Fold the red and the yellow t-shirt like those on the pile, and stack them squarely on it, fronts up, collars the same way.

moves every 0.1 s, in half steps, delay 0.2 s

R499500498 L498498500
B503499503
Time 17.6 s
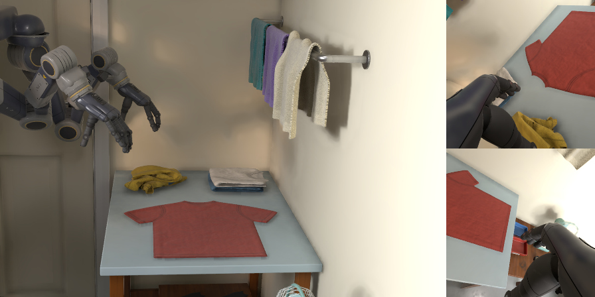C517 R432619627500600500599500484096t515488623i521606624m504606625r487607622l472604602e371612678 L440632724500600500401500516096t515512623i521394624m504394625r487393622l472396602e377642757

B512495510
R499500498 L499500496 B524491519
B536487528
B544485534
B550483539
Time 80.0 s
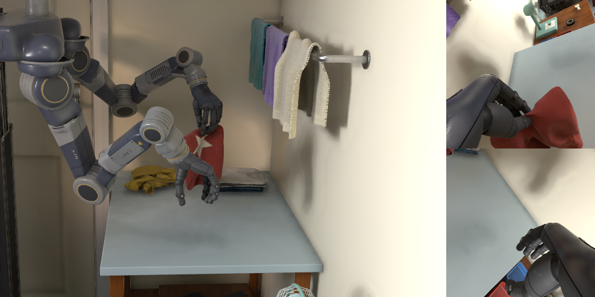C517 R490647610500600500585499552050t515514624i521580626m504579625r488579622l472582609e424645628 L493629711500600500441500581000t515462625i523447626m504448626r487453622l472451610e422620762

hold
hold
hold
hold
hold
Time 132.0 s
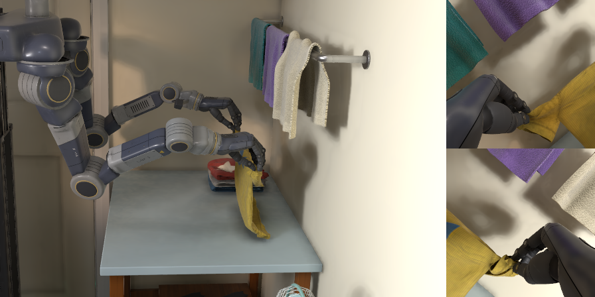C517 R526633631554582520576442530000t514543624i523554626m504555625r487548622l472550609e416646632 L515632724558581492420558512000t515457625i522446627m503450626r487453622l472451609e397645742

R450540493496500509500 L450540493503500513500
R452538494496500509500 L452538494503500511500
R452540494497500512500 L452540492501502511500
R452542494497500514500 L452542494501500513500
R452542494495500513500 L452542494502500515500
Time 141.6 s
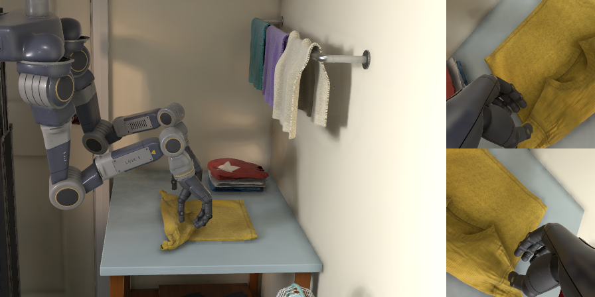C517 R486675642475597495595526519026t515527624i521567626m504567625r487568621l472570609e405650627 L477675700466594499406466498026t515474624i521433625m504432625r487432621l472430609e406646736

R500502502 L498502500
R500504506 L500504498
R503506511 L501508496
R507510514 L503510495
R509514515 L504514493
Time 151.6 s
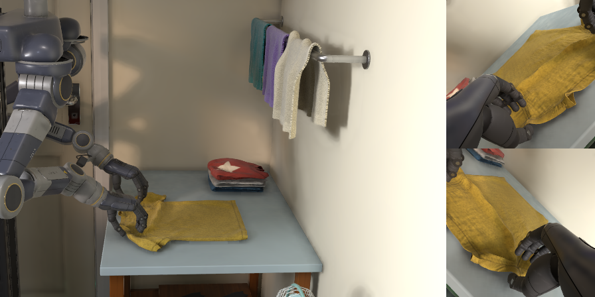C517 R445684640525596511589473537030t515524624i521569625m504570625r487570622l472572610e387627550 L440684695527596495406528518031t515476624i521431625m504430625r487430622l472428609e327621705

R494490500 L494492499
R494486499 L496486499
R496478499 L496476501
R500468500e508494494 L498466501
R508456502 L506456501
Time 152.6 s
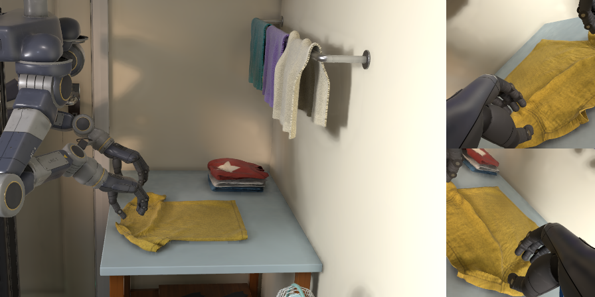C517 R448668641525596511589473537030t515524624i521569625m504570625r487570622l472572610e390627550 L442668695527596495406528518030t515476624i521431625m504430625r487430622l472428609e329622697

hold
hold
hold
hold
hold
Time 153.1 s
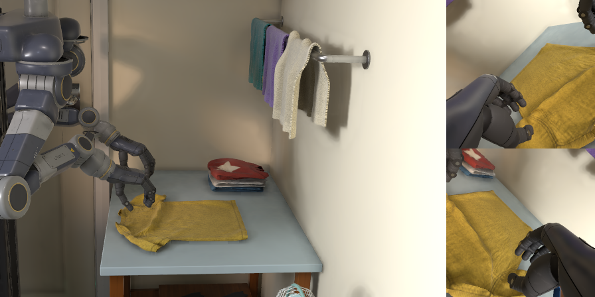C517 R451665641525596511589473537030t515524624i521569625m504570625r487570622l472572610e390627550 L445665696527596495406528518030t515476624i521431625m504430625r487430622l472428609e330623697

R500502502
hold
hold
hold
R505502505500500502500t500492500i500508500m500508500r500508500l500508500 L506502500500500502500t500508500i500492500m500493500r500492500l500492500
R510504511497500503500t500484500i500516500m500515500r500516500l500516500 L515506498501500504500t500516500i500484500m500485500r500484500l500484500
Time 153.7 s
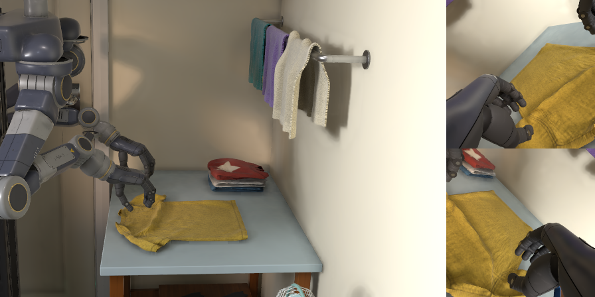C517 R451665641525596511589473537030t515524624i521569625m504570625r487570622l472572610e390628551 L445665696527596495406528518030t515476624i521431625m504430625r487430622l472428609e330623697

R515506514497500505500t500482500i500517500m500516500r500516500l501515500 L526508496502500507500t500521500i500479500m500483500r501485501l501483499
R516510517496500509500m500511500r500511500 L530510497502500509500m500485500r500486500l501489499
R516512519495500511500r500505500l501504499 L532510496501500511500r500491499
R515512520495500511500l500502499 L532512496501500513500l500498500
R517514521495500511500 L532514498503500513500l500498499e558542498
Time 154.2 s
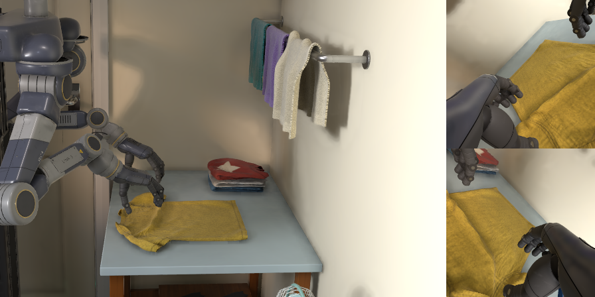C517 R454667645518598507590480538067t515506624i521588625m504587626r487588622l473588609e393635558 L451667694520598496404521519073t515497625i521409625m504410625r488410622l473408608e341634694

R516516519495500511500 L530516497503500513500e557538504
R515522514495500513500 L526520496503500513500
R512526511495500513500l500499501 L519526497503500513500l499497499
R508528508496500509500 L515530498501500511500
R507530506497500505500l500499500 L509532498500500506500
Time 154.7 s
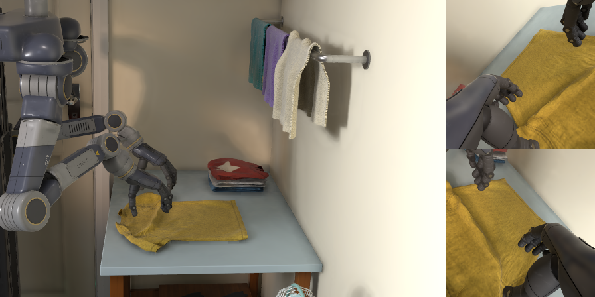C517 R458673649506600502592494539068t515505624i521588625m504588626r487588622l473590609e395643570 L459673693507600499402507519075t515498624i521408625m504408625r487408621l473409609e356644697

R505532503499500506500l500501500e506506508 L506532500501500504500
R503532503499500506500e507504506 L504532499501500504500
R501534502497500503500 L502532499501500504500
R500532502 L500530500501500504500
R500524500500500502500 L498524501
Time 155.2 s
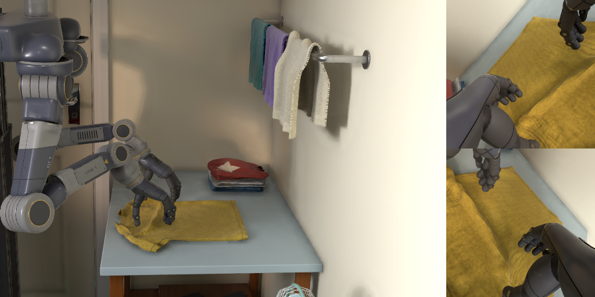C517 R460681650501600500592499539068t515505624i521588625m504588626r487588622l472591609e396645573 L461682693502600500402502519075t515498624i521408625m504408625r487408621l472407608e359646698

R498518500 L498518501
L498510500
R496504499500500500500m500501500
R498504500
hold
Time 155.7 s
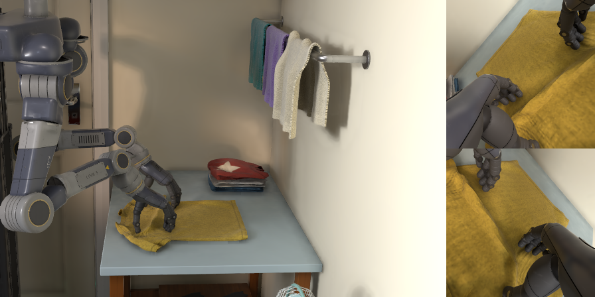C517 R460686650500600500592500539068t515505624i521588625m504588625r487588622l472591609e396645573 L461686693501600500402501519075t515498624i521408625m504409625r487408621l472407608e359646698

Rt500497500i500504500m501505500r500504500l500503499 Lt501504500i500496500m501495500r500496500l500496498
Rt500488500i500512500m501514500r500511500l500509496 Lt501512499i501488500m501486500r500492500l500492496
Rt500486500i500514500m501516500 Lt501514498i501488499m501484500r500492500l500493497
Rt500487499i500512499m500514500 Lt501512497i501491498m500486499r500493500l499494497
Ri500507499m500509500 Ll499495498
Rt500499500i500502499m500503500r500498500l499500500 Lt500500501i500498499
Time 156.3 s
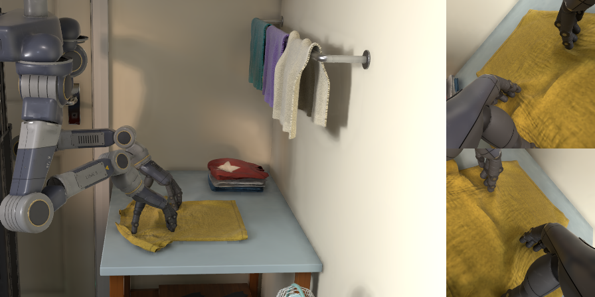C517 R460686651500600500592500539096t515491624i521603625m505602625r487599622l473598606e396645572 L461686693501600500402501519096t516512623i521398625m505394625r487399621l473401605e359646698

Rt500513503i500493502m500494501r500496500l500499501 Lt499496502m499499500
Rt501526504i500486504m500489501 Lm499501501
Rt501536503i499481504m500486501 Lm500502501
Rt501528501m500491500 Lt500498501i500497499m500503501
Rt501516499i500492500r500499500l500499500 Lt500494502i500501501m500503501r500504500l500503501
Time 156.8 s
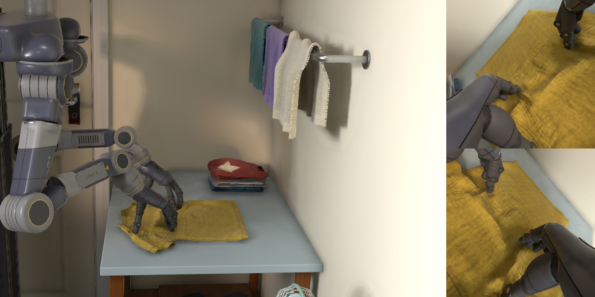C517 R460686651500600500592500539071t514508627i521593628m505595626r487595622l473596606e396645573 L461686693501600500402501519096t515510624i521398625m504392625r487397621l472398604e359646698

Rt501501499i500500499r500498500l500498501 Lt500485503i500506502m500506501l500503502
Rt501492499i501503498m500501500r500497500l500497501 Lt500481504i500510503m500508501r500504500
Rt500489499i500504499r500496500l500497502 Lt500487502i500507501r500502500l500502501
Rt500488499i500503499r500496500l500496502 Lt500496501i500503500m500503500r500502500
Rt500490499i500502499m499499500r500496500l500497501 Lt500503500i500497499m500499500
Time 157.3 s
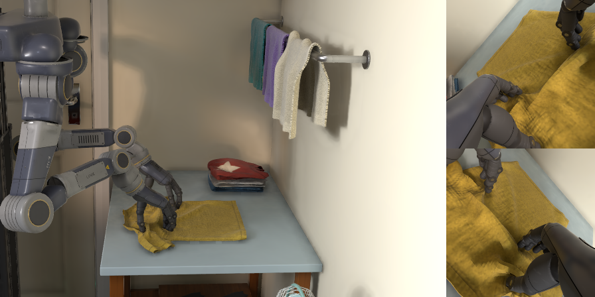C517 R460686651500600500592500539059t515517626i521589627m505591625r487592622l473593608e396645573 L461686693500600500402500519080t515497627i521406628m504399626r487401621l472401605e359646698

Rt500493499r500496500l500497501 Lt500505499
Rt501495499l500498501 Lt500507499i500494499
Rm500499500r500497500l499500500 Lt500506498
Rm500498500 Lt501505499i500494498m500499499
Rr500498500l500499500 Lm500499499
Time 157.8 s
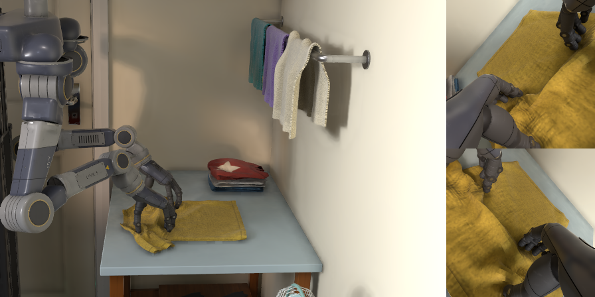C517 R460686651500600500592500539070t515506625i521591626m504591625r487587622l473588610e396645573 L461686693501600500402501519086t514503626i521404627m504399626r487403621l472402606e359646698

Rt500499500 Lt500503500r500501500
R499498498 L498498500m500499500
R499490498t500498500 L498490500i500495498
R500476500 L498474500t500501500
R498460501 L500460502t500503499i500493498r500494500l500497499
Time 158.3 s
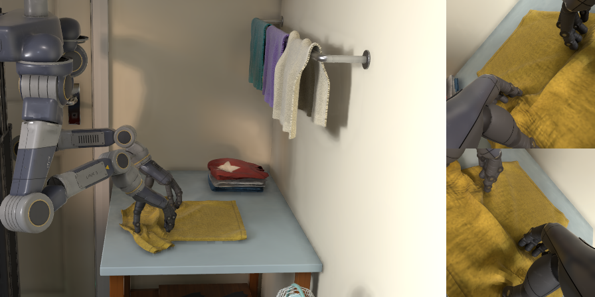C517 R460686650500600500592500539070t515505625i521591626m504590625r487585622l473587610e396645573 L461686693500600500402500519091t515507625i521404627m504398625r487403621l472402606e359646698

R498450501t500491500i500508500m500509500r500513500l500510496 L498450501
R498450500t500490500m500510500r500515500l500511496 L498450500r500494500l500496498
R498468500e506504508 L498468500r500498500
Re506500500
Rl500502499
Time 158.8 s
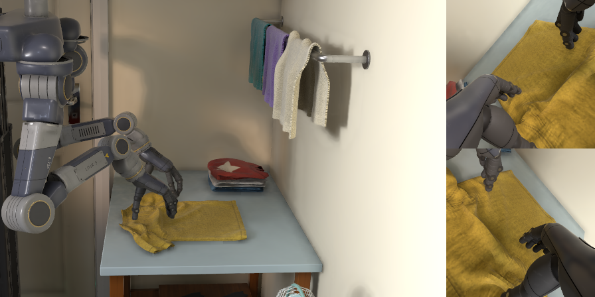C517 R460674650500600500592500539089t515494625i521599626m504598625r487599622l472597606e396647576 L460674693500600500402500519095t515509624i521400626m504397625r487397621l472399604e362647700

hold
L500500500
R495498505500492500500 L511498497500506500500
R489498512500484500500 L523500489500516500500
R485500517500476500500 L535500484500524500500
R481502520500470500500 L544500480500532500500
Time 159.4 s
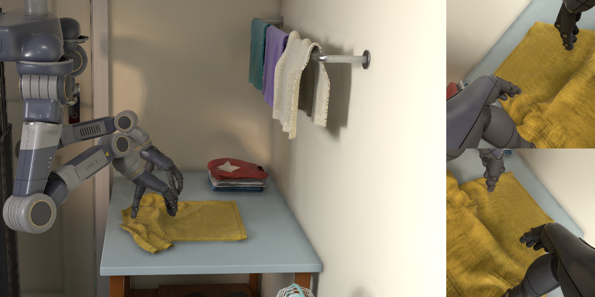C517 R459674651500600500590501543090t515494625i521599626m504599625r487600622l472599605e397646576 L462674693500600500403500522096t515509624i520400626m504397625r487397621l472399604e366649702

R480502522500466500500 L547502479500534498500
R480502522500466500500 L546502481500534500500
R481502520500466500500 L542502482498534500500
R481504518502466500500e513496489 L539502483498534500500
R481504518502466500500 L537502485500532498500
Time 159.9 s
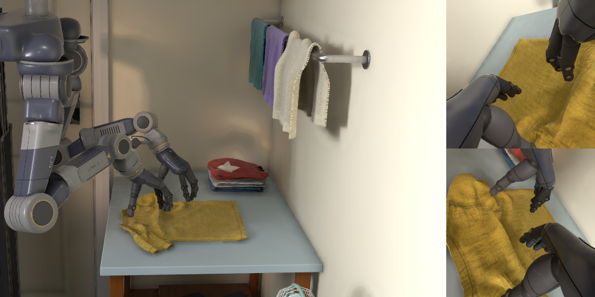C517 R454675657500600499573501568090t515494625i521599626m504599625r487600622l472599605e398646574 L475675687500600501414499551096t515509624i520400626m504397625r487397621l472399604e385653711

R483504516500468500500e502502507 L535502484500532498500
R485504519500468498500e494508517 L535504484498532500500
R482506520502468499500e496508516 L535506482498532500500
R481510520502466500500e503506513 L540510481498532500500
R480514522502466500500e501506519 L544514480499532498500
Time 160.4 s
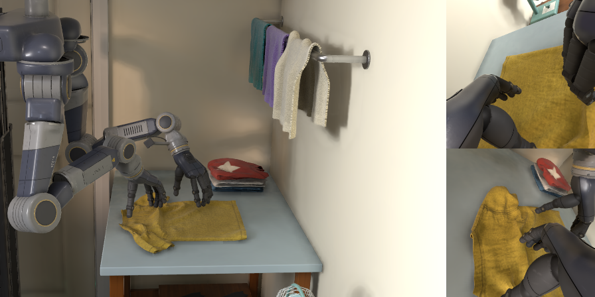C517 R450676662500600500548500588090t515494625i521599626m504599625r487600622l472599605e399647576 L486676683500600500434500575096t515509624i520400626m504397625r487397621l472399604e402651719

R480518522502466500500e494510525 L542516482499530498500
R481518520502466499500 L535518482498530500500
R486520515502468499500 L524518487498528500500
R492522508500472500500e496508524 L514520493499526498500
R495528503500484500500e489506520 L505526497499516498500
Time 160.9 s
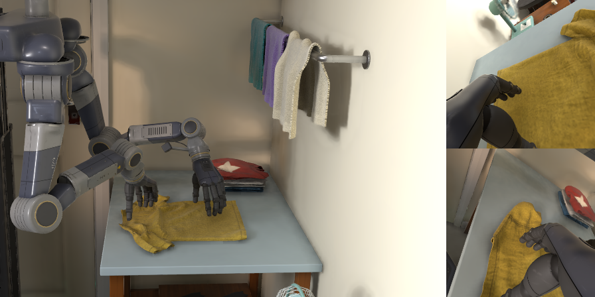C517 R445681668500600502517498599090t515494625i521599626m504599625r487600622l472599605e399648581 L497681677500600499460501592096t515509624i520400626m504397625r487397621l472399604e418646723

R498532500 L500530500
R498520500 L498520500
Rt500501500
L502502500
L506502501
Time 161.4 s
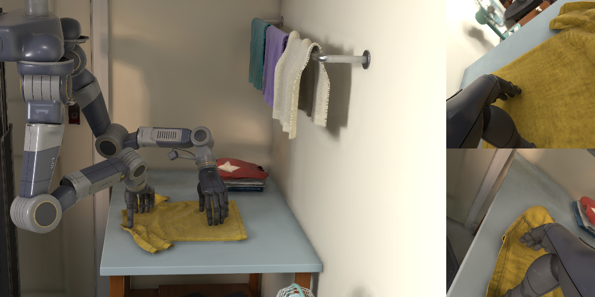C517 R445686669500600502507498600091t514493624i521599626m504599625r487600622l472599605e398649583 L498686677501600498469502595096t515510623i520400626m504397625r487397621l472399604e419645723

Rt501502500i500500499 L512502503t500498501i501497499
R499506498 L514502503i501496499
Ri501501499 L514502502
Rt501503501 L516502502
L514502503t499497501i500499500
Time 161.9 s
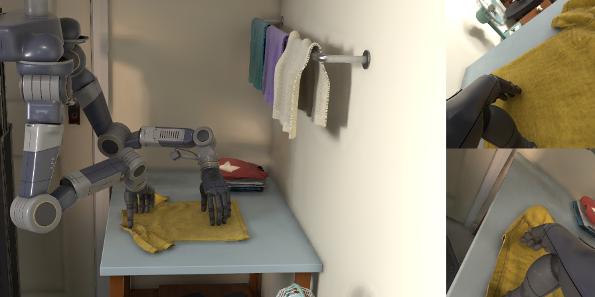C517 R445686668500600502507498600091t514493624i521599625m504599625r487600622l472599605e398649583 L501686677501600498469502595096t516511624i521398626m504397625r487397621l472399604e422643723

Ri500500501 L510502502i500501500
Rt501503501 L508502502t498497500m499499500
hold
Rt502504501m501500501 L502502500t497496500
hold
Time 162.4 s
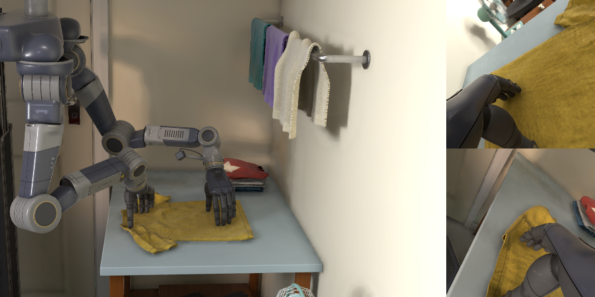C517 R445686668500600502507498600091t515493624i521600626m504599625r487600622l472599605e398649583 L504686677501600498469502595096t516510624i521397625m504397625r487397621l472399604e425642723

Ri499499500
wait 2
Lt498497500
Lt499496500
hold
Rt502504501 Lm500500501
